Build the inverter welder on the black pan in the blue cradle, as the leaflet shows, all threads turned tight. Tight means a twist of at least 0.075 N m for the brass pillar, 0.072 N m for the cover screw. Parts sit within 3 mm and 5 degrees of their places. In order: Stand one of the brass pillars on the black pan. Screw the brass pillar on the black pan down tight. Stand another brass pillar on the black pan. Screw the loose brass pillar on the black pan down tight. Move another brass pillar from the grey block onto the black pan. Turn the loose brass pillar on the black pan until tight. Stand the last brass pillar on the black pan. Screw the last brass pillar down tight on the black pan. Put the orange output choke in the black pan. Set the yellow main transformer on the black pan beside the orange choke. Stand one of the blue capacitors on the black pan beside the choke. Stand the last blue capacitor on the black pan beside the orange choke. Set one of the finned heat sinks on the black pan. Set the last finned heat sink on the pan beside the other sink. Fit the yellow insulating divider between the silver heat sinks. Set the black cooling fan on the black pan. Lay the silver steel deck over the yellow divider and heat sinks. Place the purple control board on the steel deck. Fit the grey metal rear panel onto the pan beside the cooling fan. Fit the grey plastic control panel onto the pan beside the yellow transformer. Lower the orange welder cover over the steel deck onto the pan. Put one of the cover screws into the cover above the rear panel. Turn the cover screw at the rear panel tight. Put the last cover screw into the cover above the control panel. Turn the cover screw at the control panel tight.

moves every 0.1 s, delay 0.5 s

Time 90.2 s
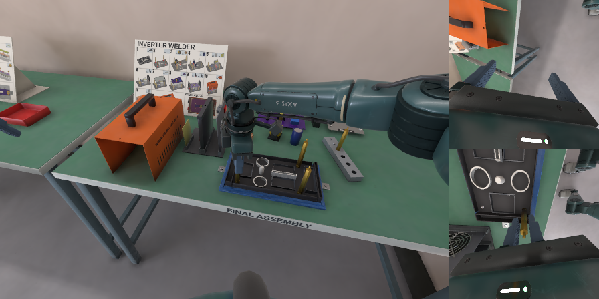C541 R510606353501600500528500404020e565535305 L406559311506590543473543414110e366550235 E506541

R501501500499443500500
R500500500500443500500
R500500500500442500500
R500500500500442500500
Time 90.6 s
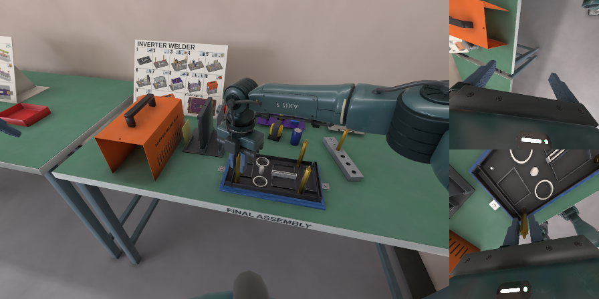C541 R510606353500600500592500460020e566536305 L406559311506590543473543414110e366550235 E506541

R500500500499442500500
R500500500499443500500
R500500500500443501500
R500500500500442501500
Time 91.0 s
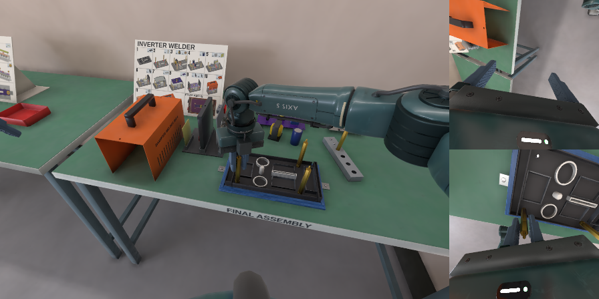C541 R510606353501600500590499544020e566538305 L406559311506590543473543414110e366550235 E506541

R500500500500442500500
R500500500500442500500
R500500500499442500500
R500500500499442500500
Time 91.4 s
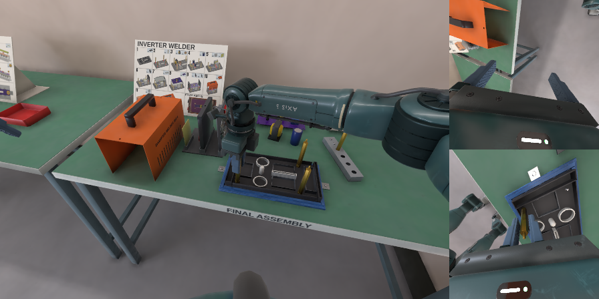C541 R510606353500600500524500597020e567539305 L406559311506590543473543414110e366550235 E506541

R500500500500442500500
R500500500500443500500
R500500500500442500500
R500501500500446500500
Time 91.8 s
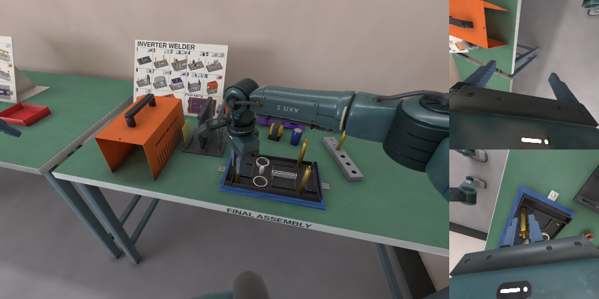C541 R510606353500600500441500581020e567540305 L406559311506590543473543414110e366550235 E506541

R500500500500467500500
R500500500500488500500
hold
hold
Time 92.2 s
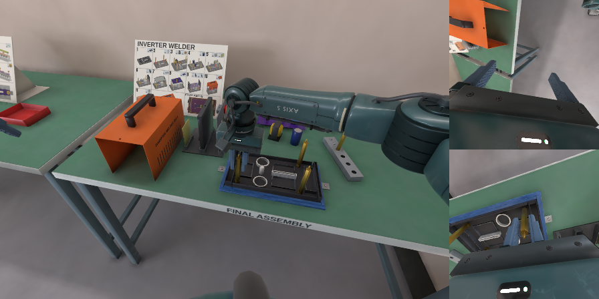C541 R510606353500600500400500506020e567541305 L406559311506590543473543414110e366550235 E506541

R500500500500500500489
hold
hold
hold
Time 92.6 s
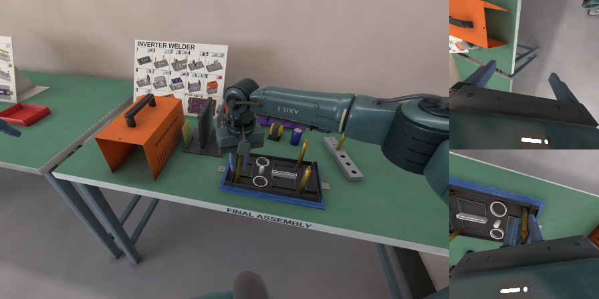C541 R510606353500600500403500477020e567541305 L406559311506590543473543414110e366550235 E506541

R500500500500504500500
R500500500500525500500
R500500500500546500500
R500500500500555499500e498496501
R500500500500557500500
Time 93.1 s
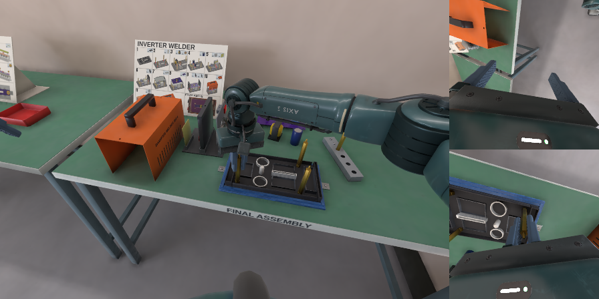C541 R510606353500600500403500476013e567541305 L406559311506590543473543414110e366550235 E506541

R500500500500558500500
R500500500500558500500
R500500500500558500500
R500500500500558500500
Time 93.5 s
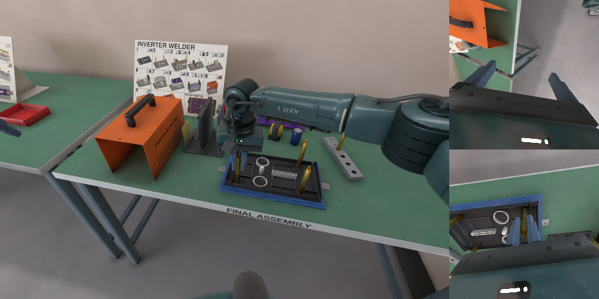C541 R510606353500600500405500533013e567540305 L406559311506590543473543414110e366550236 E506541

R500500500500558500500
R500500500500558500500
R500500500500558499500e497493500
R500500500500558499500
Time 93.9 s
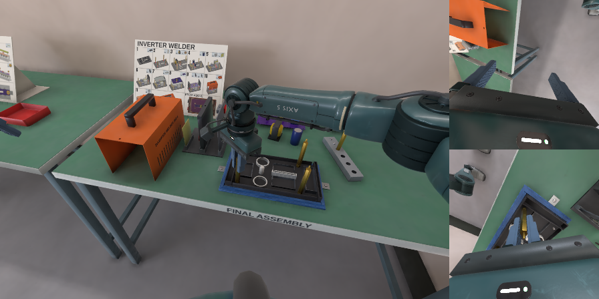C541 R510606353500600500464500593013e567540305 L406559311506590543473543414110e366550236 E506541

R500500500501558500500
R500500500501558500500
R500500500500558500500
R500500500500558499500
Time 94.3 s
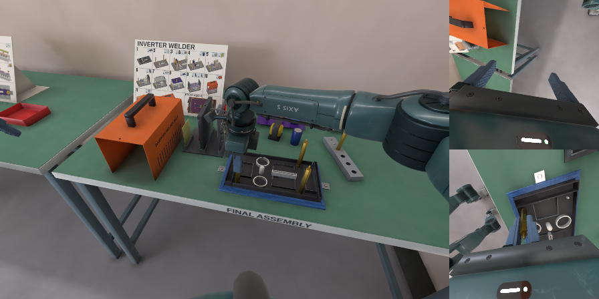C541 R510606353500600500549500587013e566539305 L406559311506590543473543414110e366550236 E506541

R500500500500558499500
R500500500500557500500
R500500500500557500500
R500500500500558499500
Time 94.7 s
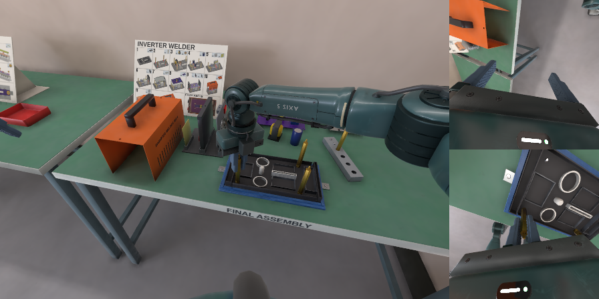C541 R510606353500600500598500518013e566537305 L406559311506590543473543414110e366550235 E506541

R500500500500559499500
R500500500501558500500
R500500500501557500500
R500500500500553500510
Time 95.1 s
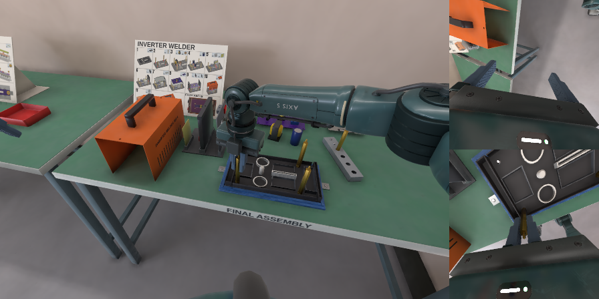C541 R510606353500600500578500437013e566537305 L406559311506590543473543414110e366550235 E506541

R500500500500534500508
hold
hold
R500500500500496500500
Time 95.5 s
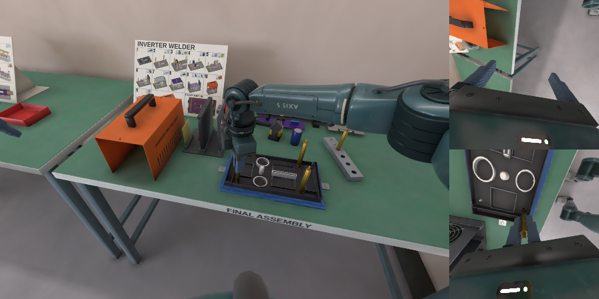C541 R510606353500600500501500400012e566535305 L406559311506590543473543414110e366550235 E506541

R500500500500476500500
R500500500500454500500
R500500500499444500500
R500500500499442500500
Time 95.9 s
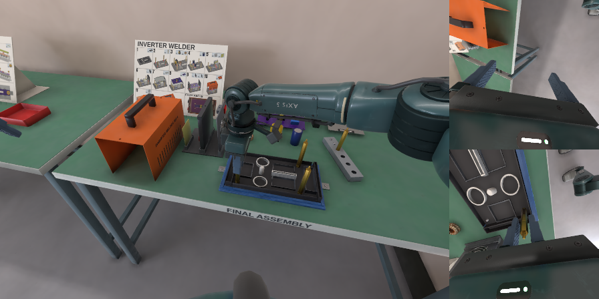C541 R510606353500600500471500404020e565535305 L406559311506590543473543414110e366550235 E506541

R500500500500442500500
R500500500500442500500
R500500500500443500500
R500500500500443500500
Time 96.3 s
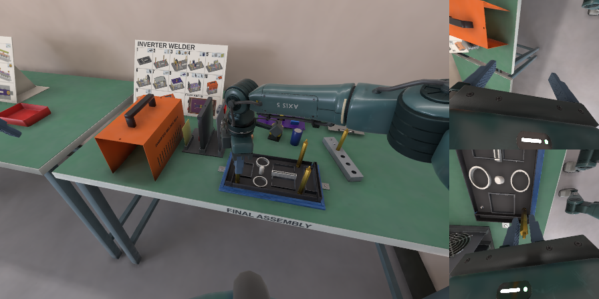C541 R510606353500600500528500404020e566536305 L406559311506590543473543414110e366550235 E506541

R500500500500443500500
R500500500500442500500
R500500500499442500500
R500500500499442500500
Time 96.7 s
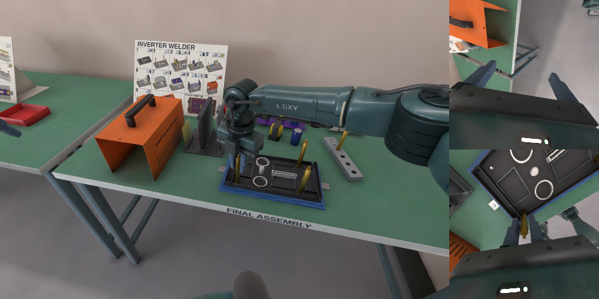C541 R510606353500600500587499450020e566537305 L406559311506590543473543414110e366550235 E506541

R500500500500442500500
R500500500500442500500
R500500500499442500500
R500500500499442501500
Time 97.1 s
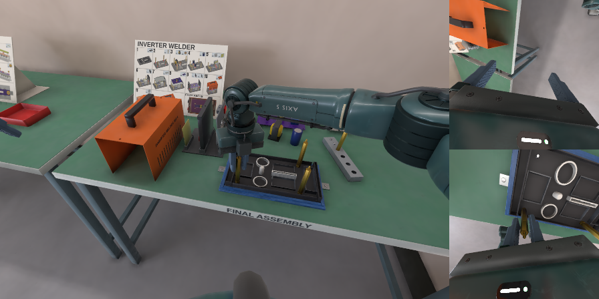C541 R510606353501600500594499534020e566538305 L406559311506590543473543414110e366550235 E506541

R500500500500443501500
R501500500500443500500
R500501500500442500500
R499501500499442500500
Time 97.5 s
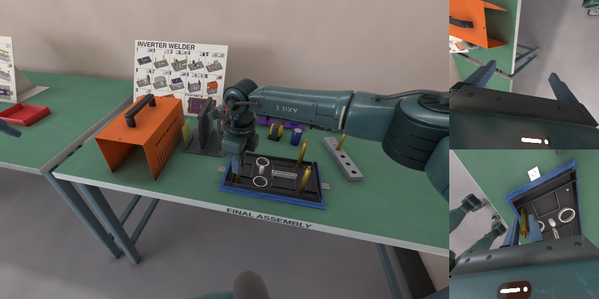C541 R510606353501600500524500597020e566540305 L406559311506590543473543414110e366550235 E506541

R500500500499442500500
R500499500500442500500
R500500500500442500500
R500500500500447500500
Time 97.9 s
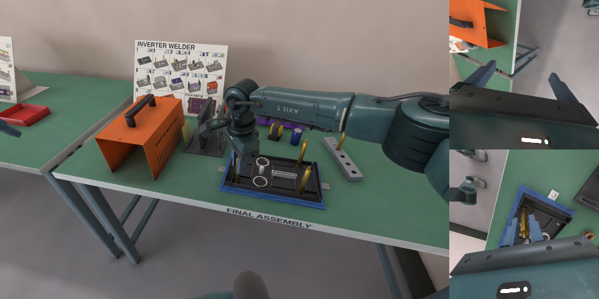C541 R510606353500600500450500587020e567540305 L406559311506590543473543414110e366550235 E506541

R500500500500467500500
R500500500500488500500
hold
R500500500
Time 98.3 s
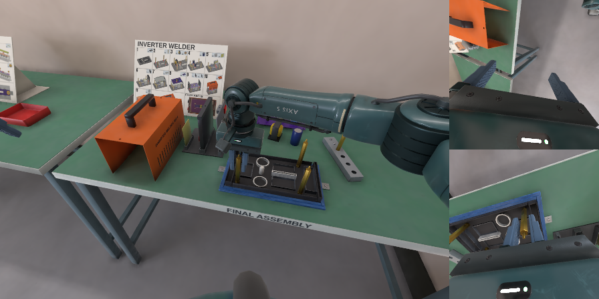C541 R510606353500600500401500517020e567541305 L406559311506590543473543414110e366550235 E506541

R500500500500501500489
hold
hold
hold
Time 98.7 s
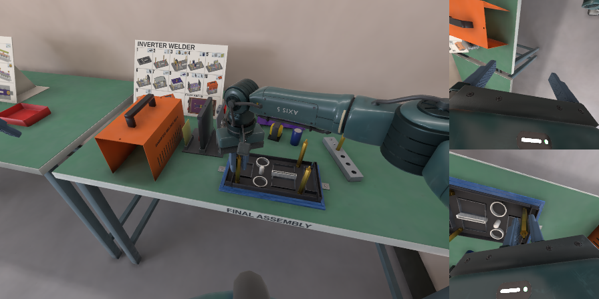C541 R510606353500600500403500476020e567542305 L406559311506590543473543414110e366550235 E506541

R500500500500504500500
R500500500500524500496e499495501
R500500500500546500500
R500500500500555500500
R500500500500557500500
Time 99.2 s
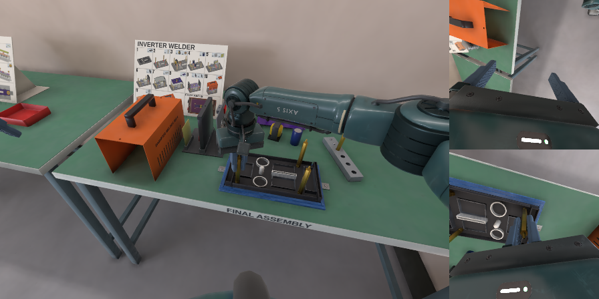C541 R510606353500600500403500477013e567542305 L406559311506590543473543414110e366550235 E506541

R500500500500558499500
R500500500500558499500
R500500500500557500500
R500500500501558500500
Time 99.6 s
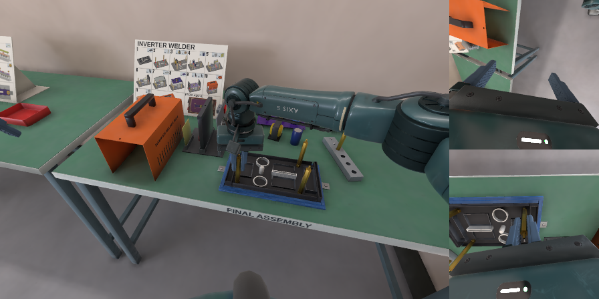C541 R510606353500600500403500523013e567540305 L406559311506590543473543414110e366550236 E506541

R500500500501558499500
R500500500500558500500
R500500500500558500500
R500500500500558500500
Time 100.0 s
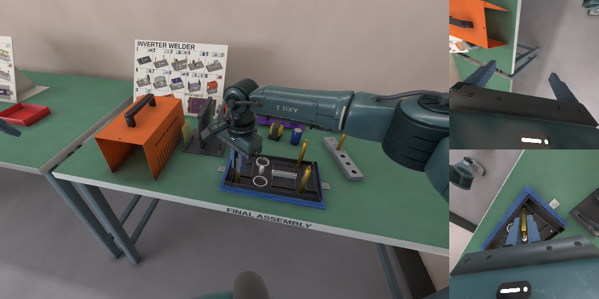C541 R510606353500600500455500589013e567540305 L406559311506590543473543414110e366550236 E506541

R500500500500558500500
R500500500500558499500
R500500500500558499500e497493500
R500500500501558500500
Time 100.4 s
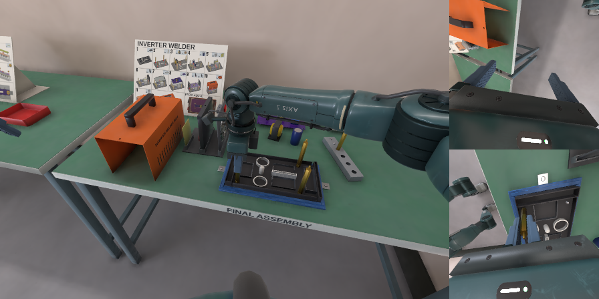C541 R510606353500600500539500592013e566539305 L406559311506590543473543414110e366550236 E506541

R500500500501557499500
R500500500500558499500
R500500500500558500500
R500500500500557500500
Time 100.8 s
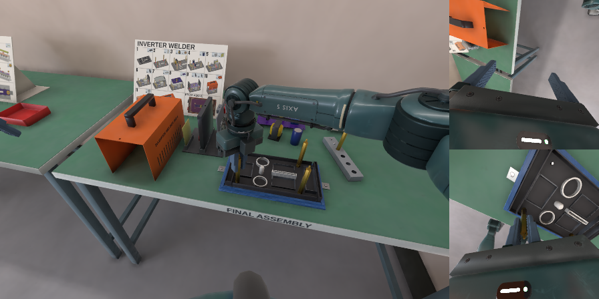C541 R510606353500600500596500529013e566538305 L406559311506590543473543414110e366550236 E506541

R500500500500558499500
R500500500500559499500
R500500500500558500500
R500500500501553500510
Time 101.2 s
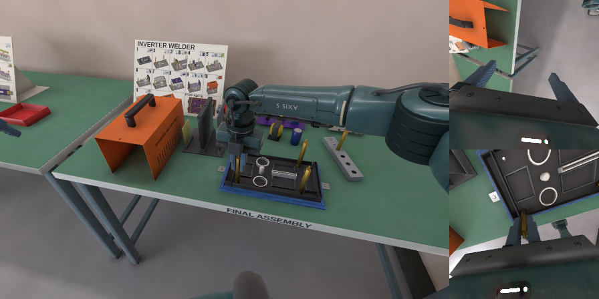C541 R510606353500600500584500445013e566536305 L406559311506590543473543414110e366550235 E506541

R500500500500533499507
R500500500500512500500
hold
R500500500500496500500
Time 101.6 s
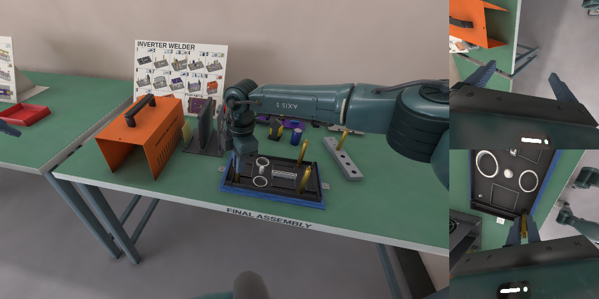C541 R510606353500600500511500401013e565535305 L406559311506590543473543414110e366550235 E506541

R500500500500475500500
R500500500500454500500
R500500500499445500500
R500500500499443500500
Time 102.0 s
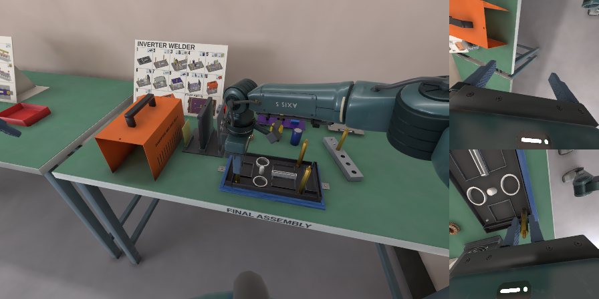C541 R510606353500600500471500404020e565535305 L406559311506590543473543414110e366550235 E506541

R500500500500442500500
R500500500500442500500
R500500500500443500500
R500500500500443500500
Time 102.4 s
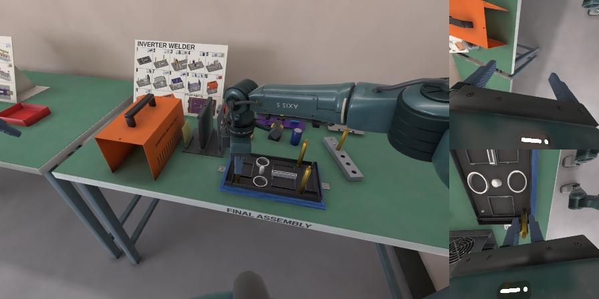C541 R510606353500600500517500402020e565536305 L406559311506590543473543414110e366550235 E506541

R500500500500442500500
R500500500500442500500
R500500500499442500500
R500500500499442500500
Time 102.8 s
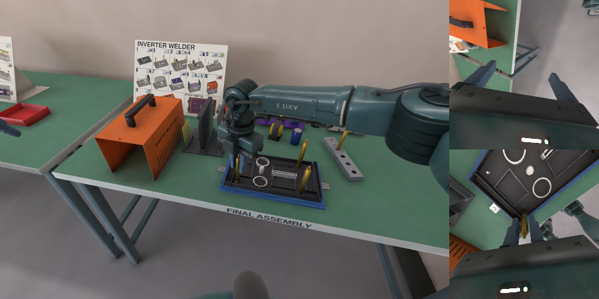C541 R510606353500600500587499450020e566537305 L406559311506590543473543414110e366550235 E506541

R500500500500442500500
R501500500500443500500
R500500500499442500500
R500500500499442500500
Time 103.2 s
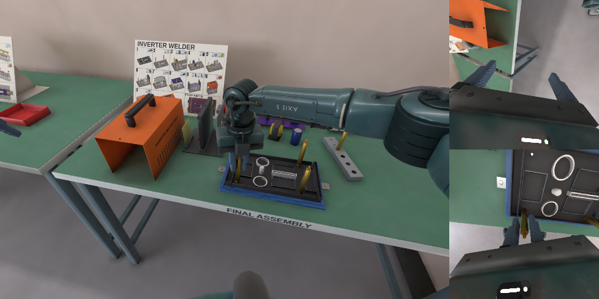C541 R510606353501600500594499534020e566539305 L406559311506590543473543414110e366550235 E506541

R500500500500442501500
R500500500500443501500
R500501500500443500500
R500501500499442500500
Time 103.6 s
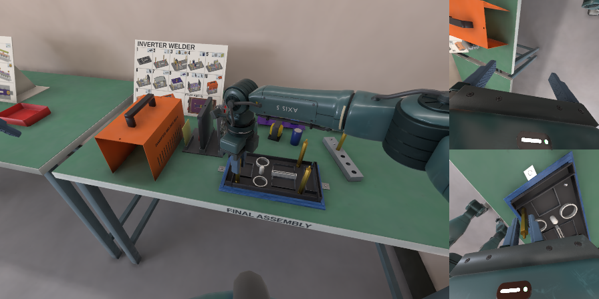C541 R510606353501600500545500590020e566539305 L406559311506590543473543414110e366550235 E506541

R500500500499442500500
R500500500500442500500
R500500500500442500500
R500500500500446500500
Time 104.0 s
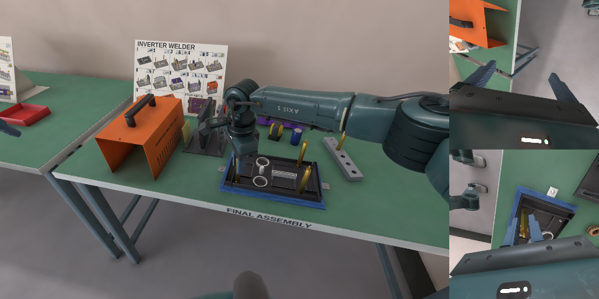C541 R510606353500600500450500587020e567541305 L406559311506590543473543414110e366550235 E506541

R500500500500467500500
hold
R500500500500498500500
hold
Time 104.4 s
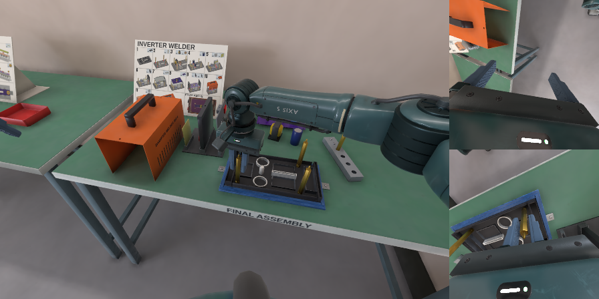C541 R510606353500600500401500517020e567541305 L406559311506590543473543414110e366550235 E506541

hold
R500500500500501500489
hold
hold
